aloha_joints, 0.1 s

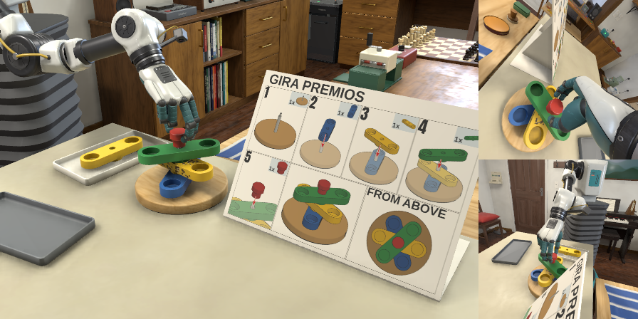R joints 39 13 70 -8 -76 32, 615 -396 140, 0 1 -100, 80 -60 -1, 43, tips 15 18 124, 24 75 125, 7 76 125, -10 40 63, -22 40 57. Torso joints 378. Base. Camera 885 -1313 544, -14 89 -44, 99 15 0
[0.681, 0.227, 1.217, -0.144, -1.335, 0.552, 0.45, 0.015, 0.018, 0.124, 0.024, 0.075, 0.125, 0.007, 0.076, 0.125, -0.010, 0.040, 0.063, -0.022, 0.040, 0.057, 0.378, 0.000, 0.000, 0.000]

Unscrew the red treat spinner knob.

[0.797, 0.136, 0.982, -0.466, -1.441, 1.058, 0.45, 0.015, 0.018, 0.124, 0.024, 0.075, 0.125, 0.007, 0.076, 0.125, -0.010, 0.040, 0.065, -0.022, 0.040, 0.058, 0.378, 0.000, 0.000, 0.000]
